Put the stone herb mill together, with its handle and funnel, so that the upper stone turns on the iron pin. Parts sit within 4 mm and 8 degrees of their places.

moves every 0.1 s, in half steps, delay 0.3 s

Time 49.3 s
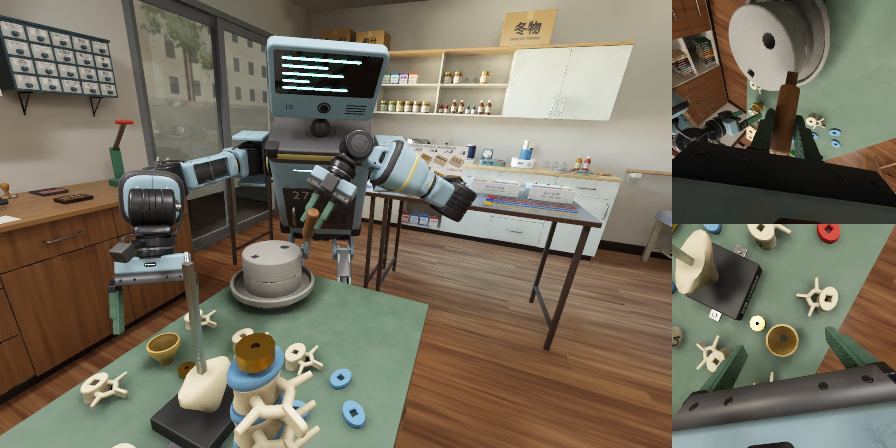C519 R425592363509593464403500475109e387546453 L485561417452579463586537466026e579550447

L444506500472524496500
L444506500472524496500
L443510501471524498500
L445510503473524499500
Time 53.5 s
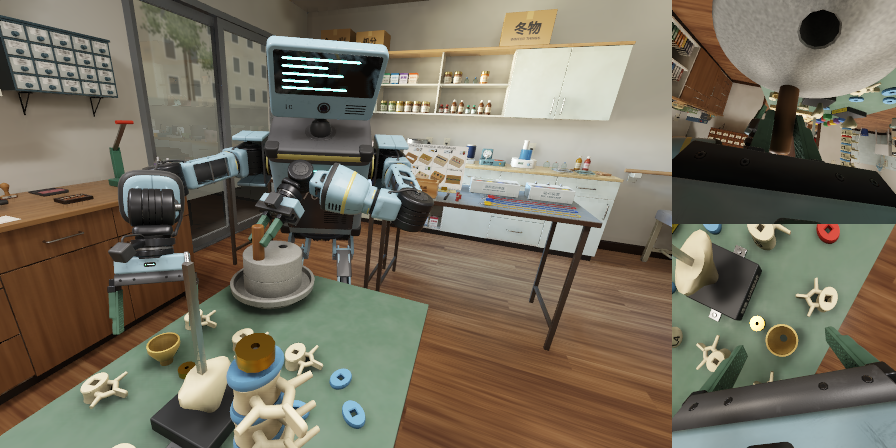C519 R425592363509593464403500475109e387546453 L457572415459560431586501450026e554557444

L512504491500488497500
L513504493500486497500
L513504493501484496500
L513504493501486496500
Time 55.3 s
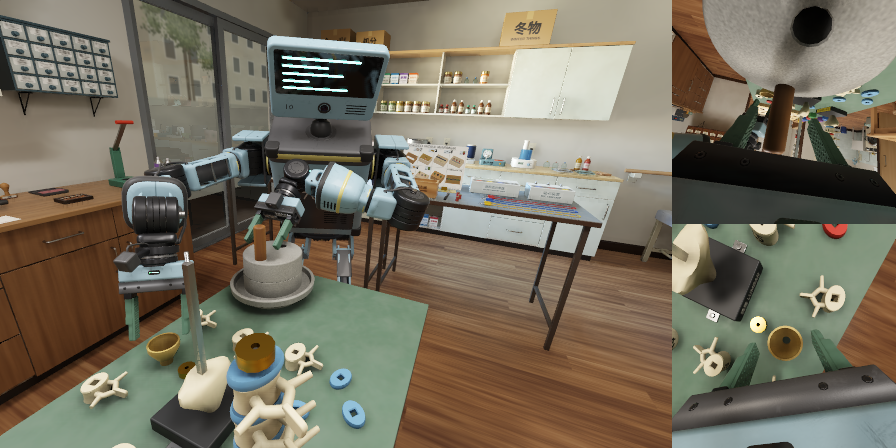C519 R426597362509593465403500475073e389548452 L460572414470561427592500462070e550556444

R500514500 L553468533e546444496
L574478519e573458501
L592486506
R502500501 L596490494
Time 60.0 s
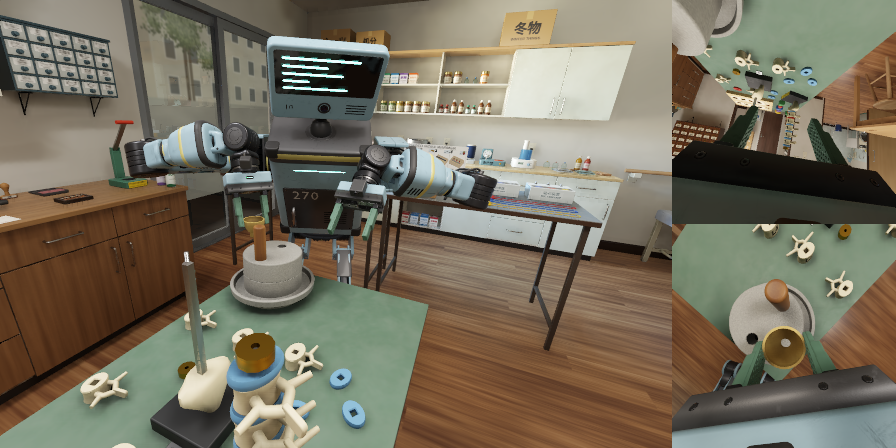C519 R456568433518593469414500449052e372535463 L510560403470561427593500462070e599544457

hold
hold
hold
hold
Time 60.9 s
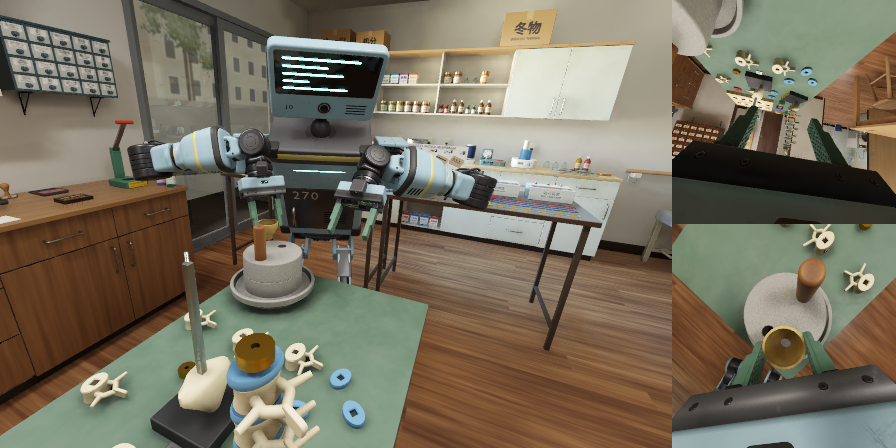C519 R461570436519593469415500447052e376535459 L509560403470561427593500462070e599544457

R513524500e509506495
R503524500
R500522500
R500522500 L500502500
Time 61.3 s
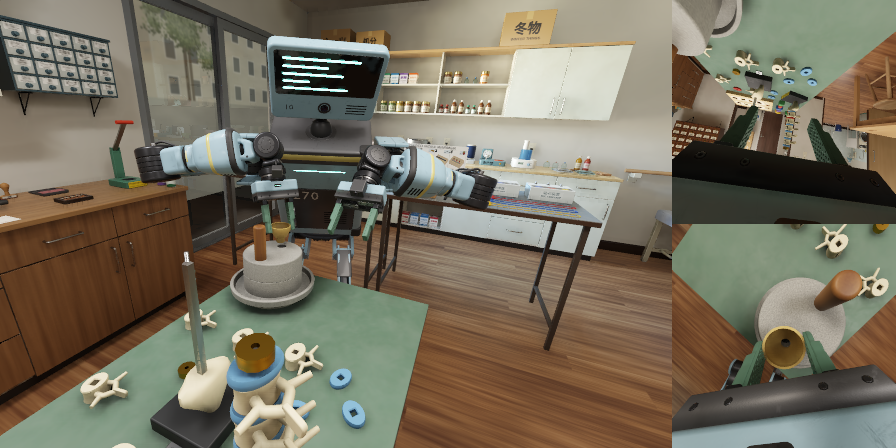C519 R469573435518593469415499447052e383536455 L510560403470561427593500462070e599544457

R500522500
R500512500
hold
hold
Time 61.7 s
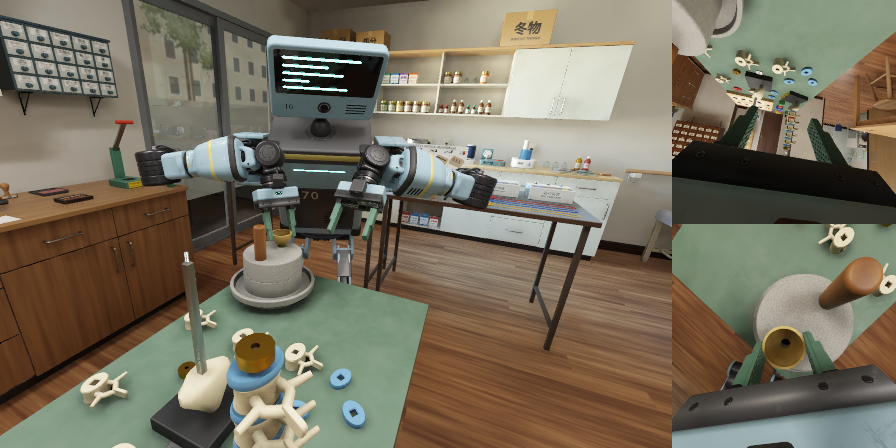C519 R469577435518593469415499447052e382538455 L510560403470561427593500462070e599544457

hold
hold
R500500500502500501533
hold
R500498500500500500500
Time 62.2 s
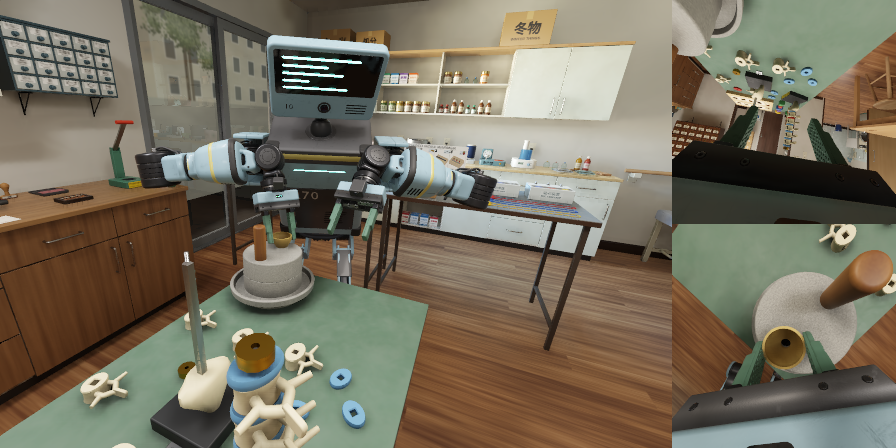C519 R469578435518593469415499447052e382539455 L509560403470561427593500462070e599544457

R500494500
R500484500
R494472501
R479454504
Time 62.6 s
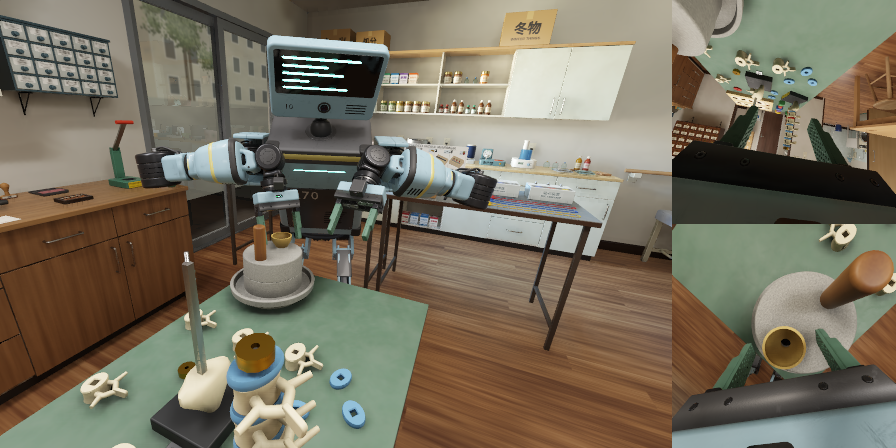C519 R469578435518593469415499447085e382538455 L509560403470561427592500462070e599544457

R461440511
R438436518
R420440521
R408450524e419478571
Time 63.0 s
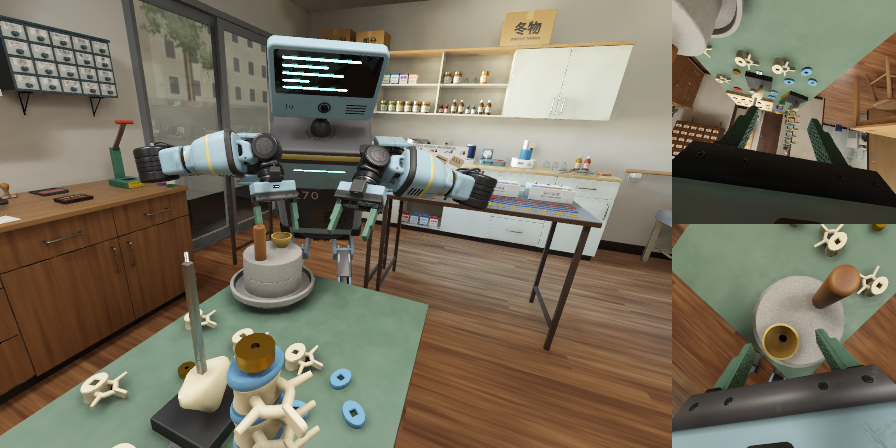C519 R466571436518593469415499447085e381535456 L510560403470561427592500462070e599544457

R406462526
R408474524
R417488522
R439496516
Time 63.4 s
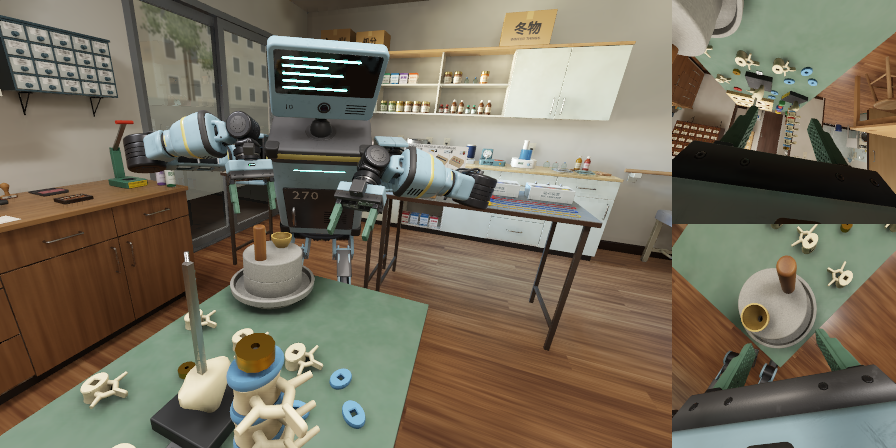C519 R448559441518593469415499447085e367530467 L509560403470561427592500462070e599544457

R461498511
R484500505
R496500499500500500500
hold
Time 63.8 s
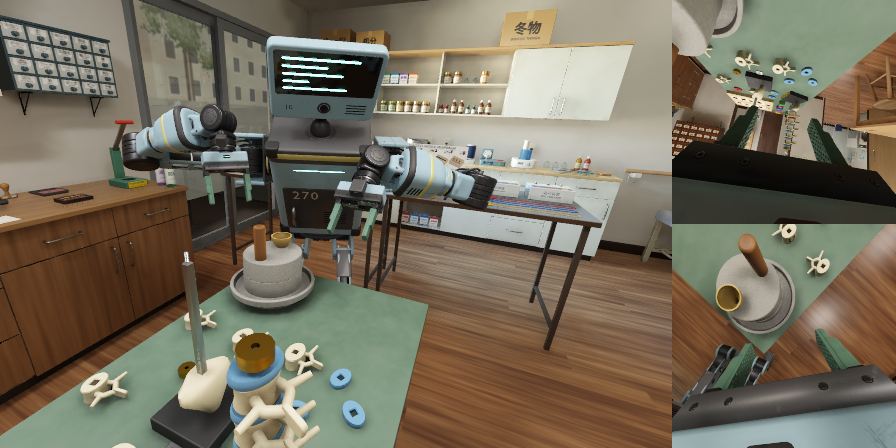C519 R432556446518593469415499447085e353532486 L509560403470561427592500462070e599544457

R500500500
hold
hold
hold
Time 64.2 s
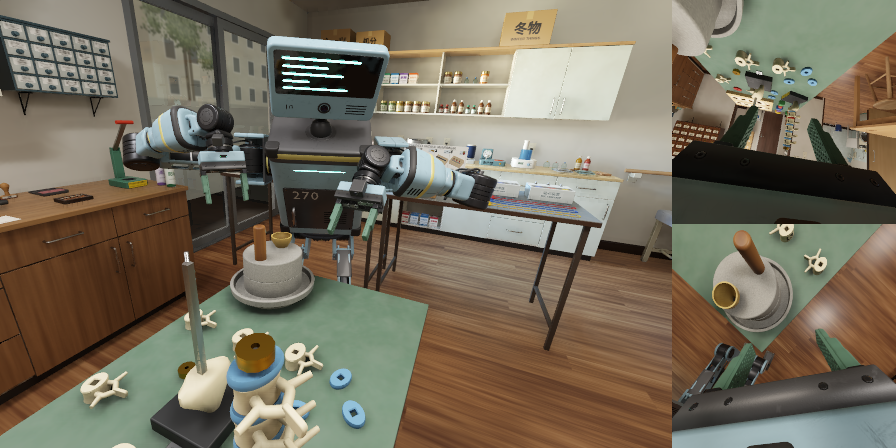C519 R431556445518593469415499447085e353532486 L509560403470561427593500462070e599544457

hold
hold
hold
hold
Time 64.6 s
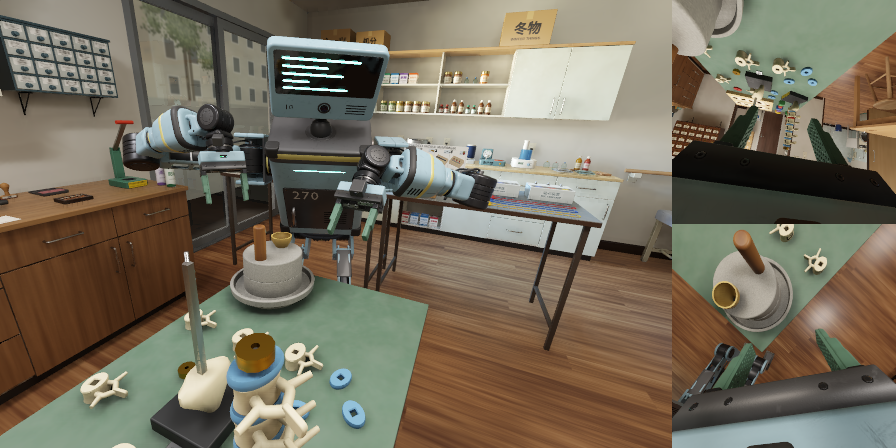C519 R431556446518593469415499447085e353532486 L509560403470561427593500462070e599544457

hold
hold
hold
hold
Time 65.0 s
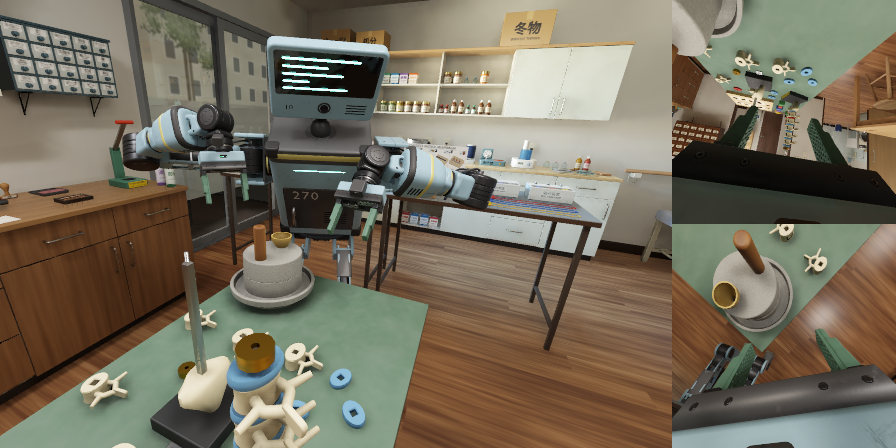C519 R431556446518593469415499447085e353532486 L509560403470561427592500462070e599544457

done
